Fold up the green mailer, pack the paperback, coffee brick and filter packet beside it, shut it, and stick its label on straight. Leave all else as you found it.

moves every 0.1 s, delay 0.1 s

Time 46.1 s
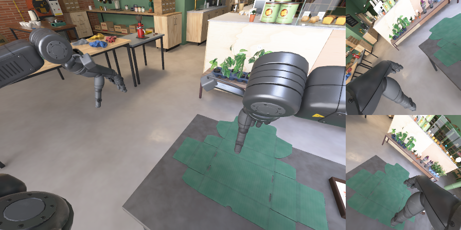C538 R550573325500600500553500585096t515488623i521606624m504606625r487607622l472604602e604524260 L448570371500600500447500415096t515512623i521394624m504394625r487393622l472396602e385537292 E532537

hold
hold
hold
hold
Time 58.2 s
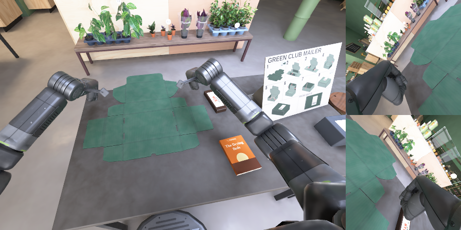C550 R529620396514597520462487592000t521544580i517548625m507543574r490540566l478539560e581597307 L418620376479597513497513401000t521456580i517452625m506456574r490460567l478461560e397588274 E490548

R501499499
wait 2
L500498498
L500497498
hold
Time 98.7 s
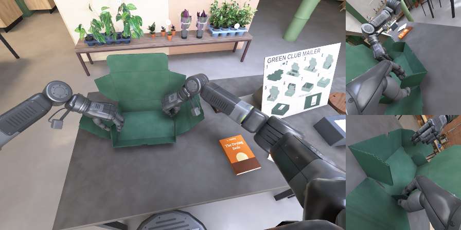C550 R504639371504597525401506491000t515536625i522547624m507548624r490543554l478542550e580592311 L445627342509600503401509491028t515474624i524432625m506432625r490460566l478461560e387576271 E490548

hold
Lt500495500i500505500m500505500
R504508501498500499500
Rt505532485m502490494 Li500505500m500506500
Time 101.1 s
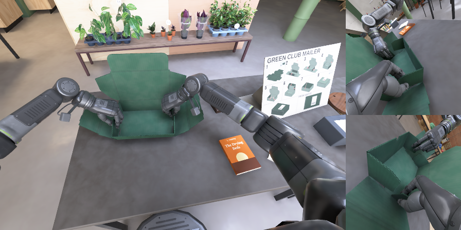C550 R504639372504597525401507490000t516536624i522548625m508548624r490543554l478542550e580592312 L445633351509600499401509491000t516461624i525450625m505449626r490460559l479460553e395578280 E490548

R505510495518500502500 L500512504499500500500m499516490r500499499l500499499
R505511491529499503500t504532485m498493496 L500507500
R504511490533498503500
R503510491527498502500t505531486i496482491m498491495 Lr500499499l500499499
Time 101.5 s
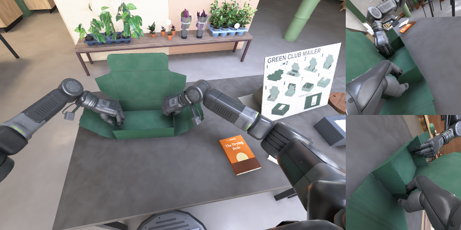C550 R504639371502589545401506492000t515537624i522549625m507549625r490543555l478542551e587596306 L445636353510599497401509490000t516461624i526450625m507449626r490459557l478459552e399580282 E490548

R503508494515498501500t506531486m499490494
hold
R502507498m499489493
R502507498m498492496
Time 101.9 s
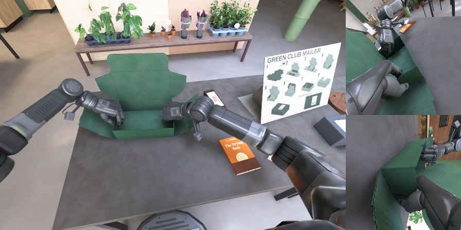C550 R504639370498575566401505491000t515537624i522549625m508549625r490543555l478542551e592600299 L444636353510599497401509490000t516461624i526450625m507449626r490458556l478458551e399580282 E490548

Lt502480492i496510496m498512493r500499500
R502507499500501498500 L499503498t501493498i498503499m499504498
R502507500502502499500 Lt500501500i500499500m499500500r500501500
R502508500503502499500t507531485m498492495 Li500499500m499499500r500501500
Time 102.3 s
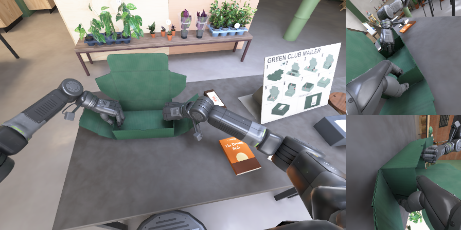C550 R504639370498575566401506491000t515537624i522549625m508549625r490543555l478542551e592600299 L444637353510599497401509490000t516462624i526449625m509449626r490457556l478458551e399580282 E490548

R502508501503502499500 L500500498t500502500i500498500m500498500
L500487497500501501500t500502500i500498500m500497500
L500473496500502502500t500505500i500493499m500493499r500500501l500501501e490485499
L500463496501502503500t499511500i500487500m499487499r500502503e488480499
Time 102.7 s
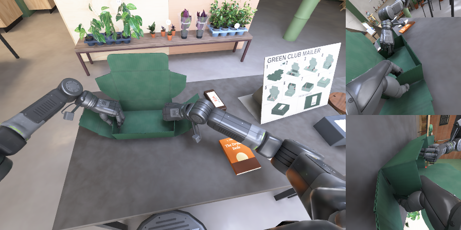C550 R504639370499572569400506493000t515537624i522549625m508549625r490543555l478542551e592602298 L444634352509600497401508491004t516465624i526446625m508446626r490458556l478458551e399579282 E490548

L500461494502502503500t499515500i499483500m499483499r500501506l501502505e486480496
Rt508531485 L495458491508501504500t499518501i500484501m499483500r500501504l501501503
L487458488513500505500t500518500i499482500m499482500r500500503l500501503
L477461488516500505500t500512500i499488500r500500502l500501504
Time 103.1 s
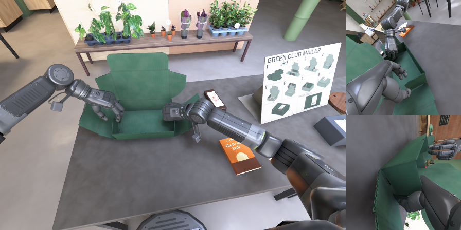C550 R504639370499572569400506493000t515537624i522549625m508549625r490543555l478542551e592602298 L443621350504600501400505494034t515479624i525430625m507429625r491460561l479460555e392572279 E490548

L469467491515500504500t500505500m500493500
L459479498511500502500r500500502l501500504
L451490504506500501500t500499500r500500502
L445497508503500500500e493494491
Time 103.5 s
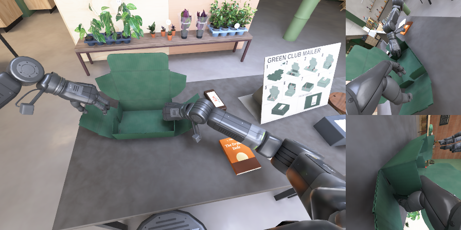C550 R504639371500572569400506493000t516537624i522549625m508549625r490543555l478542551e592602298 L429608348499598522400500494057t515490625i524418625m507418625r491460564l479461559e382567269 E490548

L444499509502500500500r499500502e496494496
Rt509531485m497492495 L445499510502500500500e499494500
L449503509502500501500
L462515507
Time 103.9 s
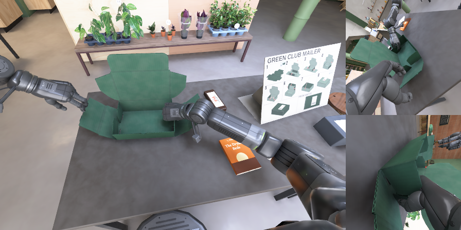C550 R504639371500572569400506493000t516537624i522549625m508549625r490543555l478542551e592602298 L410608351499597524400501494056t515489624i524418625m507417625r490460565l479461560e380565266 E490548

Rm498490494 L478531504501500501500
L491543501
Rm499488492 L499544500
Rm502485490 L518530501
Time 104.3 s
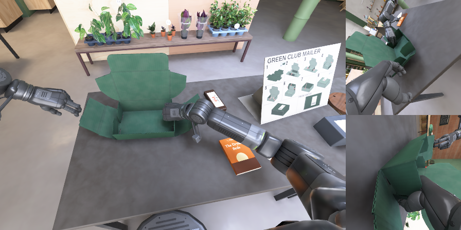C550 R504639370500572569400506493000t516537624i522548625m502549625r490543555l478542551e592602298 L399620353499597526400500494056t515489624i524418625m507417625r490460566l479461560e382568267 E490548

L537510502e501504501
Rt509532485m499491495 L545488503e499496501
L540475502
L535470502
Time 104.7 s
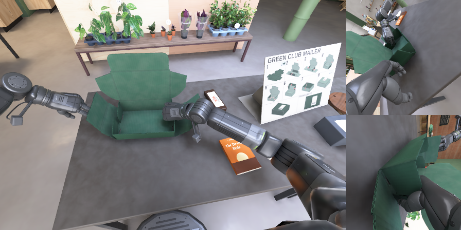C550 R504639370500572569400506493000t516536624i522548625m507548624r490543555l478542551e592602298 L411623354498597526400500494056t515489624i524418625m507418625r490460566l479461560e383571268 E490548

Rm498494497 L534473501
L533478502
L534484502m499500500
L541490503
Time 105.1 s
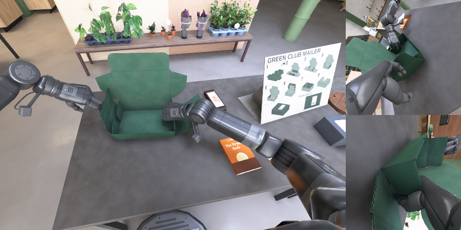C550 R504639371500572569400506493000t516536624i522548625m508549625r490543555l478542551e592602298 L422614355498597526400500494056t515489624i524418625m507418625r490460566l479461560e383568270 E490548

L547495503e510499513
L545503502e511502514
L540511502e511505512
L532523501m500496500
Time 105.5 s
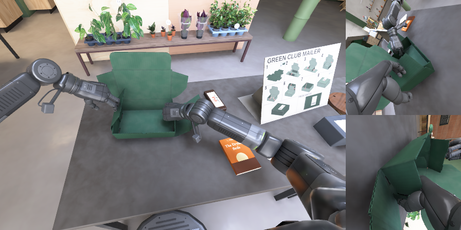C550 R504639371500572569400506493000t516536624i522548625m508549625r490543555l478542551e592602298 L440613356498597526400500493054t515489624i524420625m506420625r490460566l479461560e387568274 E490548

Rm498493496 L527529501i500496500
L518535501i500493501m501499500
L511536500i500489501
Rm498492495 L505537500i501487501
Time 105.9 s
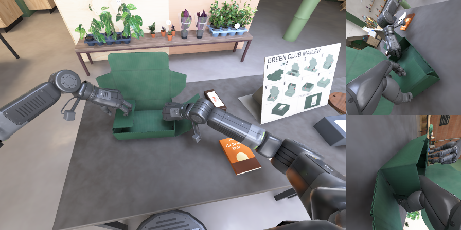C550 R504639371500572569400506493000t516536624i522548625m507549625r490543555l478542551e592602298 L449621357499596526400500494052t515489624i523426624m506417625r490460566l479461560e391573278 E490548

L500534499i501489500m500501500
L498521500i501495500
Rm499489494 Li501499500
L497505500t500495500i500502500m500502500l500500499
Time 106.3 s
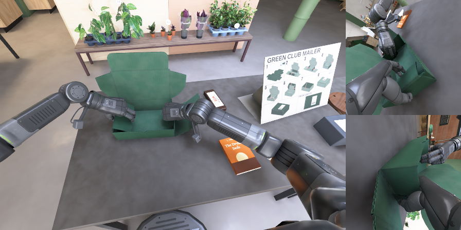C550 R504639371500572570400506493000t516536624i522548625m506549625r490543555l478542551e592602298 L450631357499596526400501494060t515489624i524412625m506417625r490460566l479461560e393578277 E490548

L497505500t501491499i500505500m500504500r500500498l500500498
Rm499491494 Li500505500r500500497l500500497
hold
Rm498493496 Lr500500497l501500497
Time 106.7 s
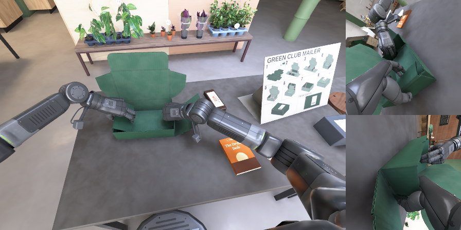C550 R504639371500572570400506493000t516536624i522548625m508548624r490543555l478542551e592602298 L450632357499596527400501494058t515488624i524413625m506417625r490460564l478461558e393578277 E490548

R502509500501500499500 L496505499503500506500r500499498
R502509500505500499500 L495507498508500514500
R503510501509499500500 L493508497512500521500r500499500
R503511501511499500500m498491495 L491510497513501524500l500500501e494487500
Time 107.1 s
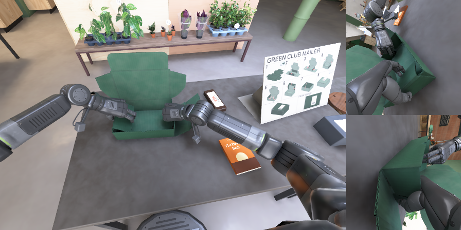C550 R504639371499570572400506493000t516536624i522548625m507549625r490543555l478542551e592602298 L450632357494595531400495494057t515487624i524413625m506416624r490460561l479461555e392577277 E490548

R502511502510499500500 L489512498510501523500t500494500i500506500
R501512502507500499500t502530486i497486493m499487492 L488513500505501519500t500492500m500506500
R501513501 L487515501501500513500
L487515502499499509500t499489499i501509501m501508500l500500499
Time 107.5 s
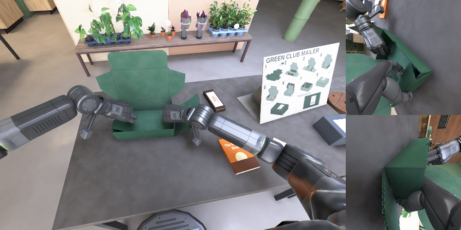C550 R503638372497563578400505492000t516537624i521549625m504549625r490543555l478542551e592604296 L449631357473584546404472494059t517487625i522410624m505415625r490459562l479460556e390573278 E490548

hold
Lt499487498i502511501r500500499
Lt499486498m501509499l501499499
Lt499485498i502512501m501510499r500499498
Lt499484497
Lt499482497i501513501m501511499l500500499
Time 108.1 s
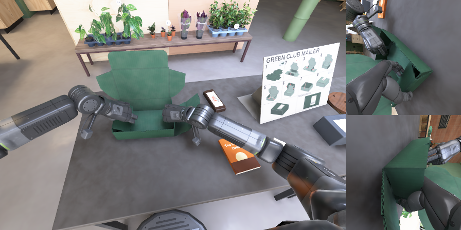C550 R504638372498563577400506492000t516537624i520549625m505549625r490543555l478542551e592604296 L449631357472584547404472494058t517486625i522410624m505416625r490459561l479460555e390573278 E490548

hold
Lt499480497i501514501m501512499r500500499l500500499
hold
Lt500478496i501515501m501513498r500500499
hold
L487515502497497504500t500476495i501517501m501515498r500499498l500499499
L486513502494497498500
L487512503492497493500t500474495i501518501m501515498l500499499
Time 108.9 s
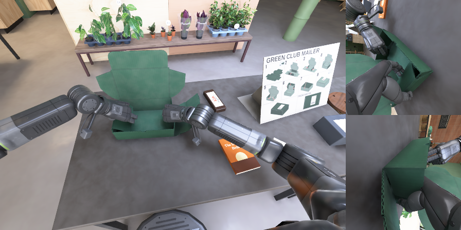C550 R504638372498563577400506492000t516537624i520549625m505549625r490543555l478542551e592604296 L449631357474585546404474494057t517485624i522411624m505416625r490458558l478459553e390573278 E490548

L488511503492497491500t501473494i501519500m501516497
L490512502496497497500t501473494i500520499m501517497r500500499l500500499
L492513501502499511500t502472493i500521499m500517497
L493515500505501519500
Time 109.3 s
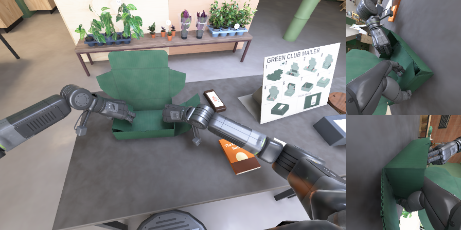C550 R504638371498563577400506492000t516537624i520549625m505549625r490543555l478542551e593604296 L449631357484590540401485493052t515481624i523412625m506417624r490458557l478458552e390575276 E490548

L492515500504501518500
L489515501501500513500
L488515501
hold
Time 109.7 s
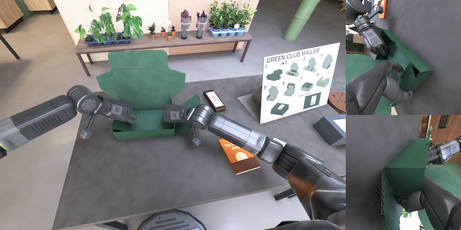C550 R504638372498563577400506492000t516537624i520549625m505549625r490543555l478542551e592604296 L449631357474584547404473495053t518484625i521413625m505419624r490458557l478459552e390573278 E490548

hold
hold
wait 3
L488514502496497503500
L488513502493496497500
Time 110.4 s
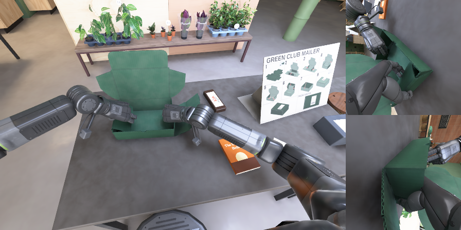C550 R504638372498563577400506492000t516537624i520549625m505549625r490543555l478542551e592604296 L449631357474585547404473495053t518484625i521413625m505419624r490458557l478459552e390573278 E490548

L488511502492496493500
L489511502493497493500
L492512501498498504500
L494514500504500516500
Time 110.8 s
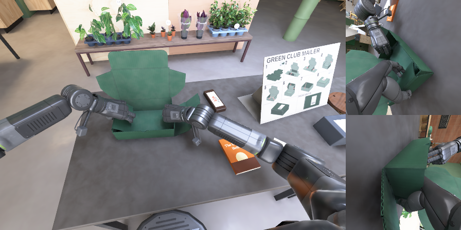C550 R504638371498563577400506492000t516537624i520549625m505549625r490543555l478542551e593604296 L448631357483590541401484494051t516481624i523412625m505419624r490458557l478459552e389575276 E490548

L494514500505501520500
L491515500503501516500e504495507
L489515501500499511500
hold
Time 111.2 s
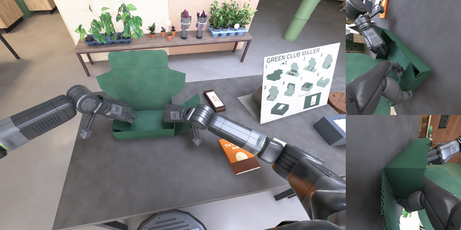C550 R504638372498563577400506492000t516537624i520549625m505549625r490543555l478542551e592604296 L449631357474585546404473494051t517483625i522414625m505421624r490458557l478459552e390573278 E490548

hold
L488514501498498508500
hold
hold
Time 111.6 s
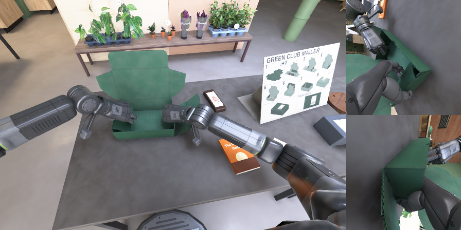C550 R504638372498563577400506492000t516537624i520549625m505549625r490543555l478542551e593604296 L449631357474584547404473495051t518483625i522414625m505421624r490458557l478459552e390572278 E490548

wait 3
L488513501496497502500
L488512502493496496500
L489511502492496492500
L490510502493497493500
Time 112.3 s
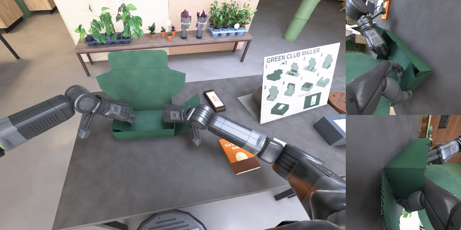C550 R504638371498563577400506492000t516537624i520549625m505549625r490543555l478542551e592604296 L449631357477586545403476495051t517483624i522413625m505421624r490458557l478459552e389573277 E490548

L492511501499499505500
L494513500504500516500
L494513500505501519500
L492514500502500515500
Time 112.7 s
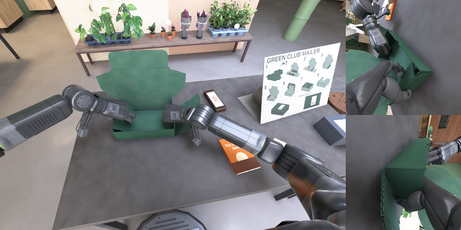C550 R504638371498563578400506492000t516537624i520549625m505549625r490543555l478542551e593604296 L449631357478588543402479494050t516481624i523413625m505420624r490458557l478459552e390573277 E490548

L490514501500499511500
hold
hold
hold
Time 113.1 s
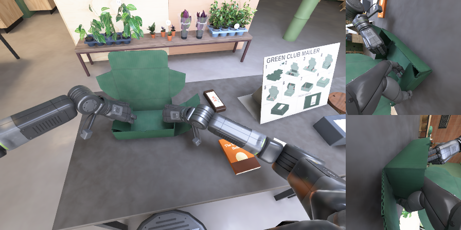C550 R504638371498563578400506492000t516537624i520549625m505549625r490543555l478542551e593604296 L449631357473584547404472494050t517483624i522414625m505421624r490458557l478459552e390572278 E490548

hold
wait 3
L492508501497498504500t500474493i501517499m501511498r499499499l501500499
L495503502495497501500t500476495i501515500m501510499
R502513501503500499500 L498497502494497498500t500478495
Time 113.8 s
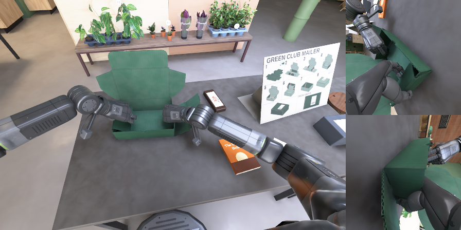C550 R504638371498563578400506492000t516537624i520549625m505549625r490543555l478542551e593604296 L449631357473584546404472494050t517483624i522414625m505421624r490458557l478459552e390572278 E490548

R503512502502501499500 L500490502495497497500t499479496i500514500m501509499
R503511502499501499500 L501482501495498495500t499480496
R503510503497501499500 L502476501493498493500i499514499m500508499
R503508503495501499500 L502473501492499491500t501480495i499516498m500509498
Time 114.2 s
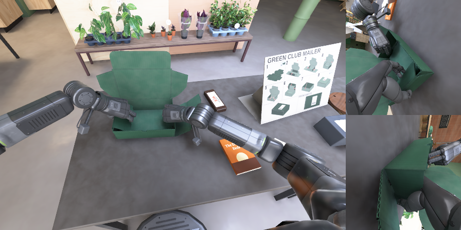C550 R504639371498566575400506492000t516537624i520549625m505548624r490543555l478542551e593603296 L450628356479590539402480493046t517480624i523415626m506424624r489457556l478459551e390572278 E490548

R503508503493501499500 L504473500492497490500t501483496i500511499m500508499e499490503
Rm500490494 L507467498492489490500t501490498i500507499m500505500e497486502
R502508502497501499500 L511461495491479491500t501495499i501502500m500502500
R502509501 L515464492491474491500t501500500i500498500m500500501
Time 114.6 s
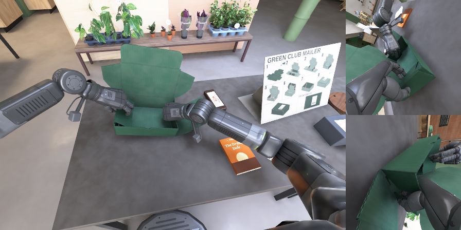C550 R504639371499571570400506492000t516537624i520550625m505547623r490543555l478542551e593601298 L451617356490595529401493489030t516473623i523426625m506429624r489457556l478459551e390568278 E490548

L518472490492472491500i501500501m500501501r500500501l500500501
L521484488493470491500t499500501m500500501r500501502l500500502
L525491486493467491500t499508501i501500500m500496500r500502506l500501506
L526499484493467492500i500498500m500495500l501502505
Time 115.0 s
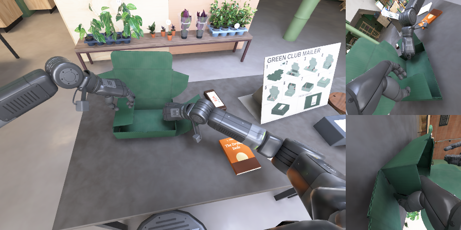C550 R504639371499572570400505493000t515537624i520549625m507549624r490543555l478542551e593601298 L458605352494599515411502454030t517473623i524426625m506430625r490457557l478459552e388564278 E490548

L522501487495473493500
L513502493497485496500r500500502l500500502
Lr500500502l500500502
hold
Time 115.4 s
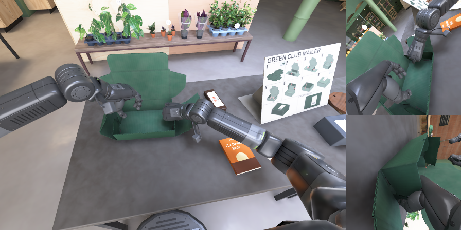C550 R504639371499572570400506493000t515537624i520549625m507549624r490543555l478542551e592601298 L466605346499600507433505426041t515481624i524425625m506425625r490459562l478460557e388564278 E490548

R500500500500500500500 Lr500500502
Lr500500502l501500501
L501499500
Lr500501501
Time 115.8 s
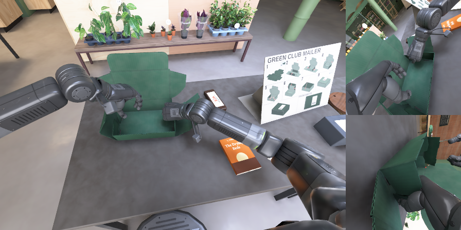C550 R504639370499572570400506493000t515537624i520549625m507549624r490543555l478542551e592601298 L466606346499600507433504426042t515481624i524425625m506425625r490459565l478460558e389565278 E490548

Rt505531486m498488493 Lr500501501l500500501
hold
L507504493499491498500
L516510485497479495500
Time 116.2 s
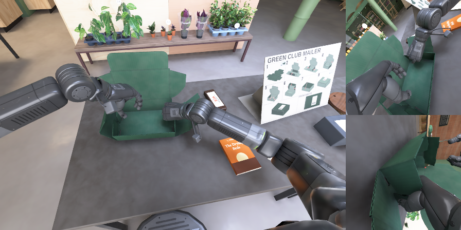C550 R504639370499572570400506493000t516537624i520549625m506549624r490543555l478542551e592601298 L467605346499600507433504426042t515482624i524425625m506425625r490460566l478461560e389564278 E490548

L523516479496470493500
L524518480496467492500
L521521483496467492500
L517523488497468493500
